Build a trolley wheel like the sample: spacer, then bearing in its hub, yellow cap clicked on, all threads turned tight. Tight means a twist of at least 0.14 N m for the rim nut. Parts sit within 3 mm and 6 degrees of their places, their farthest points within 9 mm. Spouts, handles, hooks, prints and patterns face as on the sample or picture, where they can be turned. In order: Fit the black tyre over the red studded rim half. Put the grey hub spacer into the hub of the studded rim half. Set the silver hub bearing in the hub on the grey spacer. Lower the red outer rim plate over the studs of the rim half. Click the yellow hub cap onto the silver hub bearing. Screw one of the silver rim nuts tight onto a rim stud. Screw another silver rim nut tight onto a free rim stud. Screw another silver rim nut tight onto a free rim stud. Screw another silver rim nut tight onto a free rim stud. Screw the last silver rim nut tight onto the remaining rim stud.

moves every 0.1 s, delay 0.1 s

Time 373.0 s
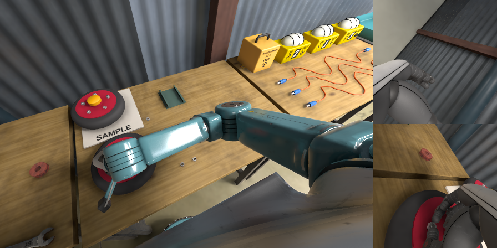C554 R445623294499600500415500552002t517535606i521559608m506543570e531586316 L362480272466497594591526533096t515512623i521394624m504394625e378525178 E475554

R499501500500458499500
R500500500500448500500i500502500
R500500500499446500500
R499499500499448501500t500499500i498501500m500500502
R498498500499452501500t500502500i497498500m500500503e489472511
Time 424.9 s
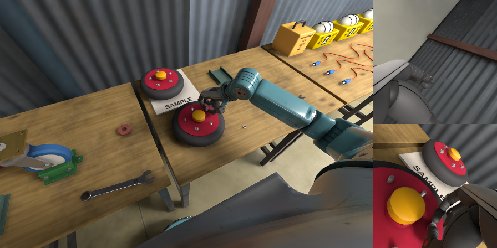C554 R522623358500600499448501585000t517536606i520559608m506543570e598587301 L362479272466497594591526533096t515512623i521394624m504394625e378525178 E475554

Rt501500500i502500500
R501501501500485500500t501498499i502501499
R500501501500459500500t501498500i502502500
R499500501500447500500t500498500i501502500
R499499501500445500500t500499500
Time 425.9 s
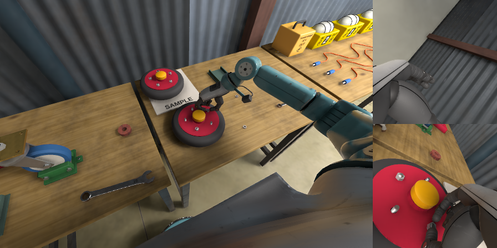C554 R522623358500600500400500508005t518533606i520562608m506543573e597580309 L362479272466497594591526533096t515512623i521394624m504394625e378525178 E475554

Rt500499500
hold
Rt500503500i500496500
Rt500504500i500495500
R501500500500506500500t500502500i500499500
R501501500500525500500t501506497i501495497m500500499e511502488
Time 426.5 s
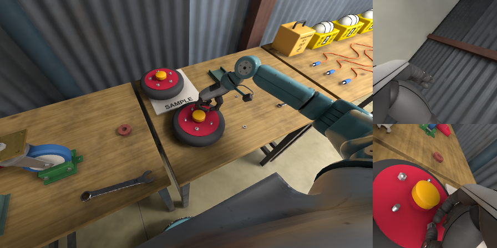C554 R522623358500600500400500506002t518534606i518560608m506543574e596580310 L362479272466497594591526533096t515512623i521394624m504394625e378525178 E475554

R502501500500544499500t501513493i502488493m500500497
R502500499500552500500t503520488i504481488
R501500499500554500500i504481487m500500497
R501500500500555500500t503520487i505480487m500500497e485529487
R501500500501554500500t502516491i503484491
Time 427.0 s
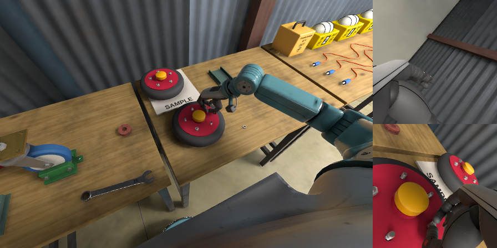C554 R522623358501600500428501569000t518536606i518560608m507543571e600583303 L362480272466497594591526533096t515512623i521394624m504394625e378525178 E475554

R501500500501537500500t501506497i501494497m500500501
R501500501500513500500t500499500i500501500
R500501501500481500500i499502500
R500501501500457500500t499498500i499503500
R500500500500446500500
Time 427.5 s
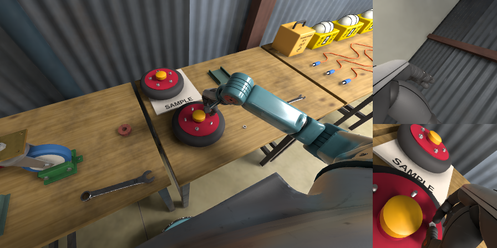C554 R522623358500600500461500592001t518535606i518560608m507543571e595590300 L362479272466497594591526533096t515512623i521394624m504394625e378525178 E475554

R499499501499445501500t500499500
R499499501499445501500
R499499501500446501500t500502500i500498499m500500503
R499499500500462501500t500502499
R498499500500483501500t501508496i502492496m500500501
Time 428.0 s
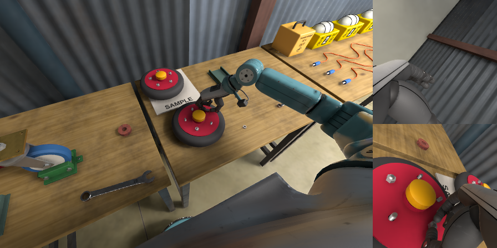C554 R522623358501600500402501521004t518534606i518562608m507543571e599579308 L362479272466497594591526533096t515512623i521394624m504394625e378525178 E475554

R500500500500512500500t500501500i501496500m500500501
R501500500500537500500t501505497i501494497m500500499e512508483
R501500499500551500500t501514492i502487493m500500497e509516477
R501501500500554500500t503520487i504481487
R501501500501555500500i504482487m500500497
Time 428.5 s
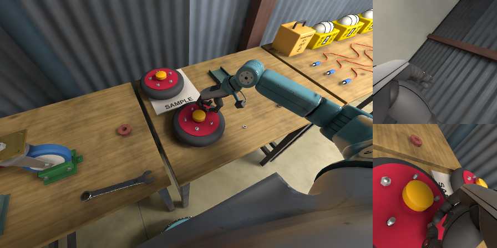C554 R522623358500600499412501547001t518536606i518559608m507543572e600582304 L362479272466497594591526533096t515512623i521394624m504394625e378525178 E475554

R502501500501557500500t503519488i504482488m500500498e475533488
R501500500501545500500t501510495i502490495m500500499
R501500501500524500500t499500500i499500500m500500501
R501500501500494500500t500499500i500501500
R500501501500466500500t500498500i500502500
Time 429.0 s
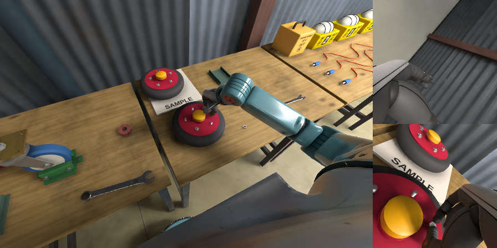C554 R523623357500600500471500596001t518536606i518559608m507543569e592593299 L362479272466497594591526533096t515512623i521394624m504394625e378525178 E475554

R500501501500449500500t500498500i500503500
R499500501500445501500m500500501
R499499501500445501500
R499499501500445501500
R499498501500455501500t500503500i500495500m500500503
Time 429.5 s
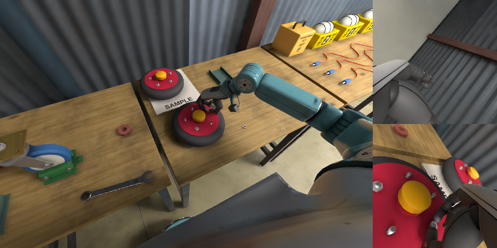C554 R522624358501600500411501546004t518534606i518562608m507543571e600581305 L362479272466497594591526533096t515512623i521394624m504394625e378525178 E475554

R499499500500474501500t500505498i500496498
R500500500500500500500t500501500i500499500
R501501499500528500500t500501499i500497499e511502488
R501500499500547500500t501509495i502489495m500500498e512510479
R501500499500555500500t503517489i504482489m500500497e503521477
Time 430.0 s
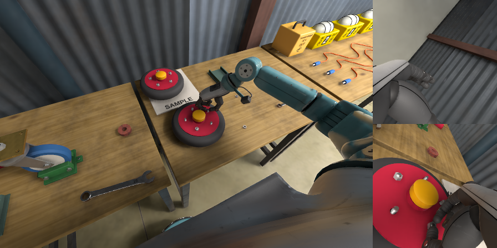C554 R522623358501600500403501523001t518536606i518560607m507543574e599580307 L362479272466497594591526533096t515512623i521394624m504394625e378525178 E475554

R501500500500557500500t503520487i505480486m500500497
R501500500500557500500t503520488i505480487m500500497e478533485
R501500500501550500500t501512493i502487493m500500499
R501500501501530500500t500502499i500498499m500500501
R501500501501504500500t500499500i500501500
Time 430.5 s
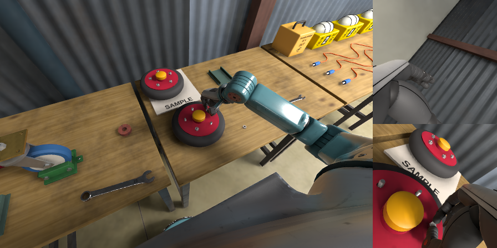C554 R522623358500600500462500593000t518536606i518559608m507543570e593593299 L362479272466497594591526533096t515512623i521394624m504394625e378525178 E475554

R501500501500473500500t500498500i500502500
R500501501499452500500t500498500i500503500
R499500501499444500500
R499499501500443501500
R499499500500443501500
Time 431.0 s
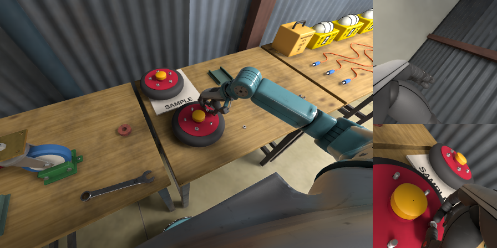C554 R522624358501600499425501566004t518534606i518562608m507543571e599585302 L362479272466497594591526533096t515512623i521394624m504394625e378525178 E475554

R499499500500451502500t499503501i500495500m499500503
R498498500500470502500t500504499i501495498m499500502
R499499500500496501500t500501500i500499500m500500502
R501501500500525499500t501502498i501496498e510503489
R502501500500545499500t501503498m500500499
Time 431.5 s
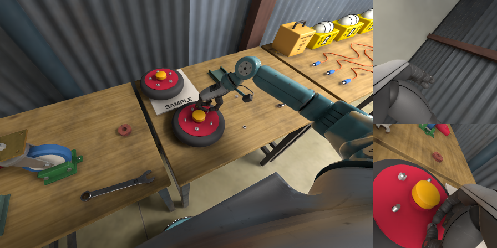C554 R522623358500600500400500509001t517535607i519559608m506543573e596581309 L362480272466497594591526533096t515512623i521394624m504394625e378525178 E475554

R501500500500553500500m500500498
R501500500500555500500t500504498i501494497m500500497e498519483
R501500500501557500500
R501500500501553500500t500504498i500495498
R501499500501534501500t500501500i500499500m500500501
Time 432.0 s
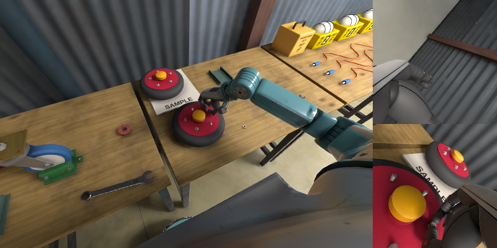C554 R522624358501600499444501583001t518536606i519559608m506543571e597588301 L362479272466497594591526533096t515512623i521394624m504394625e378525178 E475554

R501500500501510500500t500499500i500501500
R501500501500479500500i500502500
R500500500499456500500t500498500i500503500
R499500501500446500500
R499499501500445501500m500500501
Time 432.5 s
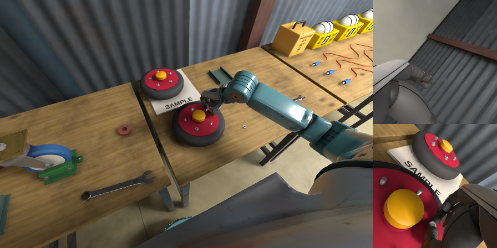C554 R522624358501600499444501583003t518535606i518561608m506543572e598588301 L362480272466497594591526533096t515512623i521394624m504394625e378525178 E475554

R499499501500445501500t500499500e498484517
R499499501500447501500t500502500i500497500m500500502
R498499500500464502500i500498499
Rt501508496i501492496m500500499
R500500500500515500500t499500500i500498500m500501501
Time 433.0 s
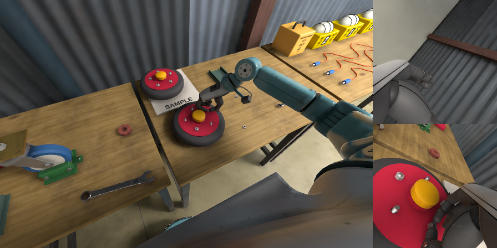C554 R522623358500600500400500509002t518535606i518560608m506543573e597580309 L362480272466497594591526533096t515512623i521394624m504394625e378525178 E475554

R501501500500539499500t500502499i500497499m500501500e514505484
R501500499500552499500t501510494i502489494m500500499e509516478
R502500499500556500500t503518489i504482488m500500497
R501500500500558500500t502519488i504481487m500500497e486529482
R501500500501556500500t502516490i504483489
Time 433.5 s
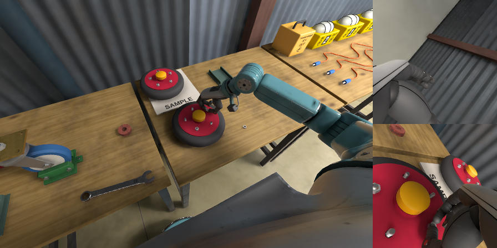C554 R522623358501600499424501565001t518536606i518559608m507544572e599585302 L362479272466497594591526533096t515512623i521394624m504394625e378525178 E475554

R501499500501541500500t500507496i501493496m500500501
Rt499500500i500501500m500500502
R500500501500488500500t500499500
R500500501500461500500t500498500i500503500
R500500501500446500500
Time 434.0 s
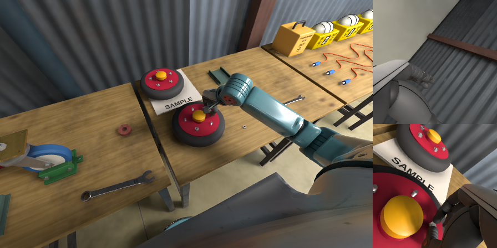C554 R522624358500600500464500593001t518535606i518560608m507544572e593593299 L362480272466497594591526533096t515512623i521394624m504394625e378525178 E475554

R499500501500443501500
R499499501500444501500t500499500m500500501e502481518
R499499501500445501500t500498500
R498498500500460502500t499498500m500500501
R499499500500481502500m500500501
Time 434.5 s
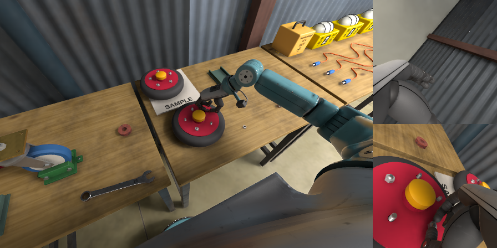C554 R522624358501600500403501523005t518533606i518562608m507544573e598581307 L362479272466497594591526533096t515512623i521394624m504394625e378525178 E475554

R500500499
hold
hold
Rt500503501i500496500
R501500500500502499500t500502500i500497499
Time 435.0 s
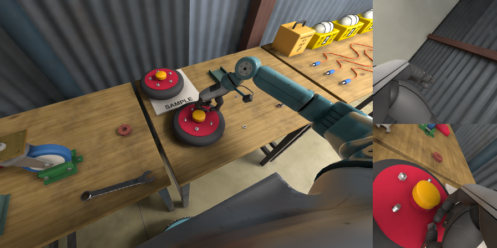C554 R522623358499600500400499507006t517532606i518562608m507544574e596581309 L362479272466497594591526533096t515512623i521394624m504394625e378525178 E475554

R501500500500520499500t501509496i501491495m500500498
R502501500499541499500t500503500i500498500m500500501
R502501500500552500500t501505497i501493497m500500499
R502500500500554500500t502512493i503486493m500500497e501517482
R501501499501555500500t503518488i505480486
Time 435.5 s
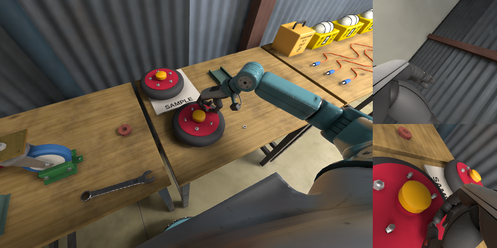C554 R522623358501600500419501559001t518536606i518560608m507544573e600581304 L362479272466497594591526533096t515512623i521394624m504394625e378525178 E475554

R501500499501556500500t502516490i504483489
R501500500501541501500t500507496i501492496m500500501
Rt499500500i500501500m500500502
R500500501500488500500t500499500i500502500
R500501501499461500500t500498500i500503500m500500502
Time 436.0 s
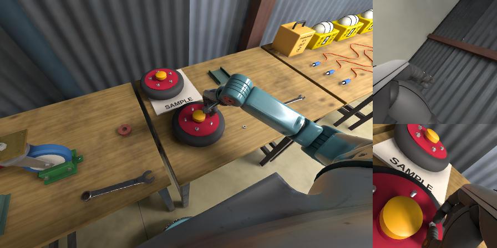C554 R522624358500600500469500595001t518535606i518559608m507544572e592593300 L362480272466497594591526533096t515512623i521394624m504394625e378525178 E475554

R500500501500448500500m500500501
R499499501500445501500m500500501
R499499500500445501500t500498501m500500501
R499499501500446501500t500499501i500499500
R499499501500458501500t500500501
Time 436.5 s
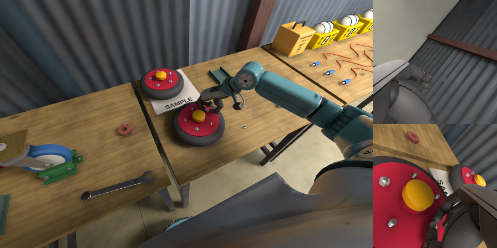C554 R522624358501600500406501534005t518533606i518562608m507543573e600580305 L362480272466497594591526533096t515512623i521394624m504394625e378525178 E475554

R499499500500478501500t501506497i501494497m500500499
R500500500500506500500t500503500i500497500m499500501
R501500500500533500500t500505498i501495498m499500500e513504486
R501500499500549500500t501512494i502489494m500500498e510515478
R501501499500555500500t502519488i504482487m500500497
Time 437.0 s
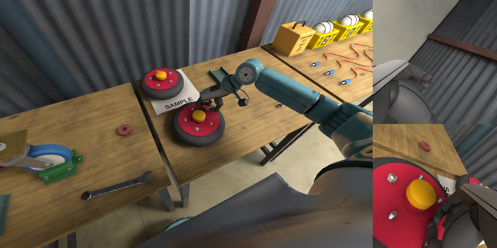C554 R522623358501600500406500535001t518536606i518560608m506543574e599579307 L362479272466497594591526533096t515512623i521394624m504394625e378525178 E475554

R501501499500557500500t503519487i504481486m500500497e489529481
R501501499501558500500t502520487i504480486m500500497
R501500500501547500500t501511494i502489494m500500499
R501500500500526500500t499500500i500499500m500500501
R500500501500497500500t500499500i500501500m500500502
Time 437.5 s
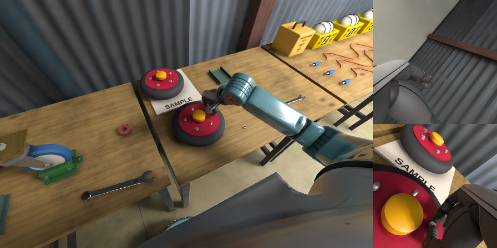C554 R523623358500600500469500595000t518536606i518560608m506543570e593593299 L362479272466497594591526533096t515512623i521394624m504394625e378525178 E475554

R500501501500468500500t500498500i500502500
R500501501500451500500t500498500
R499500501500445501500
R498499501500445501500
R499499501500446501500
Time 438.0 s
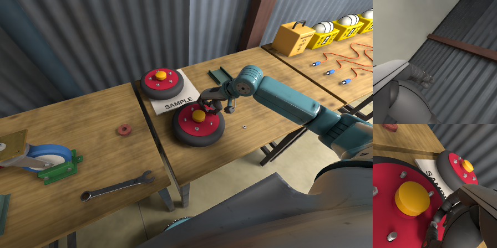C554 R522624358501600500417501556004t518534606i518562608m506544571e600584302 L362479272466497594591526533096t515512623i521394624m504394625e378525178 E475554

R499498501500453501500t500503501i500496500m500500503
R499498500500472501500t500504499i500495498m500500502
R499499500500497501500t500501500i500499500m500500502
R501501499499525500500t500501498i501497498e510503488
R502501499500545499500t501510494i502490494m500500498
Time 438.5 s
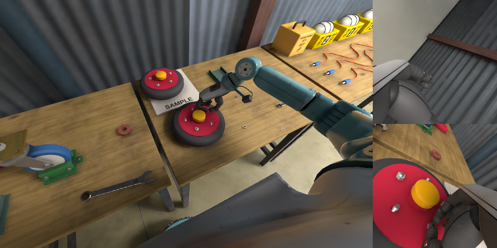C554 R522623358500600500401500514001t518535606i518559608m506543573e597580309 L362479272466497594591526533096t515512623i521394624m504394625e378525178 E475554

R501501499500553500500t502517490i503482489m500500497
R501500500501555500500t502520487i504479486e498519484
R501500500500556500500i504480487m500500497
R501500500500552500500t501514492i502485491
R501500500501534500500t500504498i500496498m500500501
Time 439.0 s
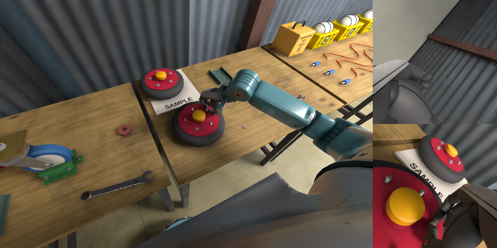C554 R522624358500600499453501588000t518536606i519559608m506543570e598587301 L362480272466497594591526533096t515512623i521394624m504394625e378525178 E475554

R501500501501510500500t500499500i500501500
R500501501500479500500t500498500i500502500
R500501501500456500500t500498500i500503500
R499500501500446500500t500498500
R499499501500445501500
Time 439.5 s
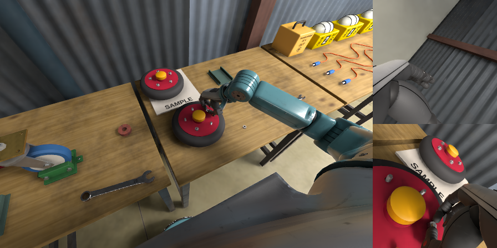C554 R522624358501600500436501577003t518534606i519561608m506543571e598587301 L362479272466497594591526533096t515512623i521394624m504394625e378525178 E475554

R499499501500445501500m500500501e498485517
R499499501500448501500t499502500i499497499m500500503
R498499500500464501500i500497499
R499498500500485501500t500509496i501492495m500500499
R501500499500515500500t500502500i500497500m500500501
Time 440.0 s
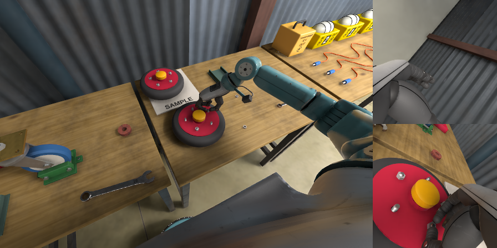C554 R522623358500600500400500508002t517535606i518560608m506543574e597579309 L362479272466497594591526533096t515512623i521394624m504394625e378525178 E475554

R501501500500539500500t501506497i501493497m500500499e514504483
R501501499500552500500t502514491i503486492m500500497e508515478
R501501499500556500500t503520487i504481487
R501501499500558500500t503519488m500500497e485530483
R501500500500557500500t503517490i504483490m500500498
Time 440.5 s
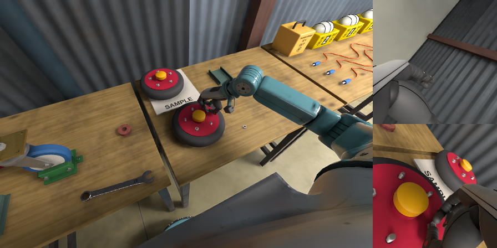C554 R522624358501600500432501573000t517536606i518559608m506543570e600584302 L362479272466497594591526533096t515512623i521394624m504394625e378525178 E475554

R501500500500541501500t501507496i501492496m500500499
Rt500499500i499500500m500500501
R500501501501487500500i500502500m500500502
R500501501500461499500t500498500i500503500
R500500501500448500500t500498500
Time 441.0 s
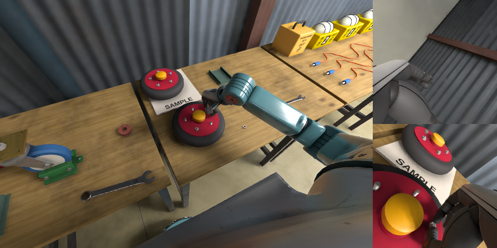C554 R522624358500600500456500590002t517535606i518560608m506543570e593593299 L362480272466497594591526533096t515512623i521394624m504394625e378525178 E475554

R499499501500445501500
R499499500500445501500e502481517
R499499501500446501500i500499500m500500503
R498499500500459501500
R499499500500478501500t501506497i501494497m500500501
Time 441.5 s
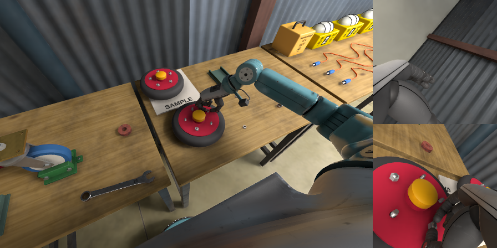C554 R522624358500600500402500517004t517533606i518561608m506543572e598581307 L362479272466497594591526533096t515512623i521394624m504394625e378525178 E475554

R500500499500506500500t500503500i500497500m500500501
R501500500500533500500t501505498i501495498
R501500500500549500500t501512494i502488494m500500498
R501501500500554500500t503519488i504481487m500500497
R501501500500555500500t503520487i504481486e493523485
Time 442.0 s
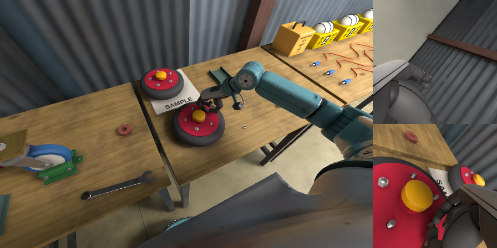C554 R522624358501600500415501553001t518536606i518559608m506543572e600581305 L362479272466497594591526533096t515512623i521394624m504394625e378525178 E475554

R501501500500556500500i505480486m500500497
R501500500501548500500t501512494i502488494m500500499
R501500501501528500500t500501499i500499499m500500501
R501500501500500500500t500499500i500501500
R500501501500470500500t500498500i500502500
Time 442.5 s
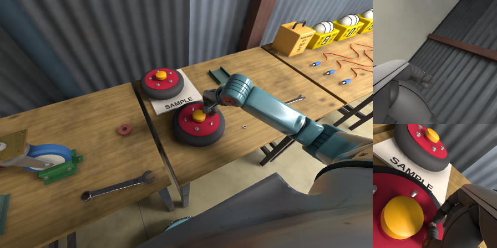C554 R523623358500600500471500596001t518535606i518559608m507543570e593592300 L362479272466497594591526533096t515512623i521394624m504394625e378525178 E475554

R500501501500451500500t500498500i500503500
R500500501500445500500
R499499501499445501500t500499500
R499499501499445501500m500500501e493488518
R499498501500452502500t500499500m500500502
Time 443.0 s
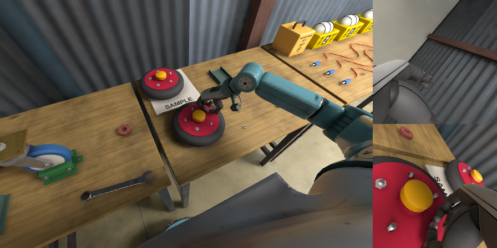C554 R522624358501600499409501542004t518534606i518562608m506543571e601580305 L362479272466497594591526533096t515512623i521394624m504394625e378525178 E475554

R498499500500471502500
Rt500499500m500500502
hold
R500500500500500500500
hold
Rt500501500i500499500
R500500500500503500500t500502500
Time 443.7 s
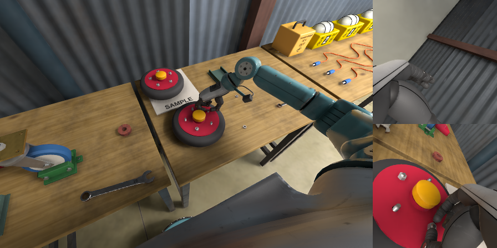C554 R522623358499600500400499507005t518532606i518562608m506543574e597579309 L362479272466497594591526533096t515512623i521394624m504394625e378525178 E475554

R501500500500507500500t501506498i501494497m500501499
R502500500500521499500t500502500i500497500m500501501
R502500500500538499500t500504498i500495498m500501500
R502500499500549499500t501511494i502489494m500500498
R501500499501553500500t502518489i504482488m500500497e501516484
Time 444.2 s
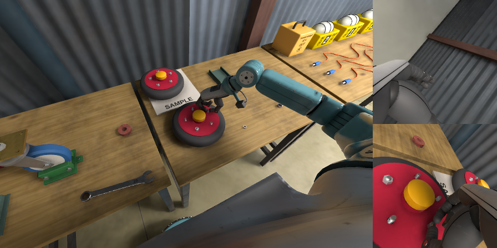C554 R522624358501600499410501544001t518536605i518560608m507544574e600579306 L362479272466497594591526533096t515512623i521394624m504394625e378525178 E475554

R501500500501554500500t502519488i504481487m500500497
R501500500501553500500t502518489i504481488m500500498
R501500500500539500500t501508495i502491495m500500499
R501500501500520500500t500499500i500500499m500500501
R500501501500490500500i500501500m500500502
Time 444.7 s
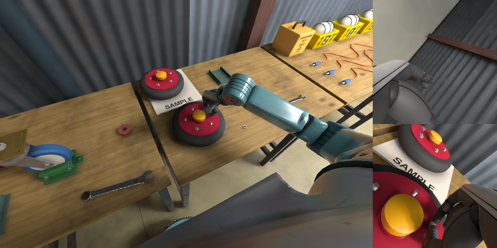C554 R523624357500600500470500595001t519536606i519560608m507544570e595590301 L362479272466497594591526533096t515512623i521394624m504394625e378525178 E475554

R499501501500463500500t499498500i499502500
R500500501500448500500
R499499501500445501500t500499500
R499499501500446501500i500501500
R499499501500447501500
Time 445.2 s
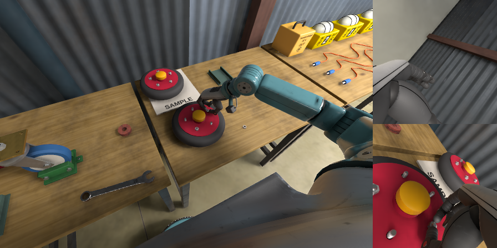C554 R522624358501600500416501554003t518534606i518561608m507544572e602580304 L362479272466497594591526533096t515512623i521394624m504394625e378525178 E475554

R499499500500456501500t499501501i500498500m500500502
R499499500500475501500t500505499i501495498m500500501
R500500500500501500500t499501501i500498500m500500502
R500501499500528500500t500502499i500497499e511502488
R501501499500546500500t501510495i502490495m500500498e509516478
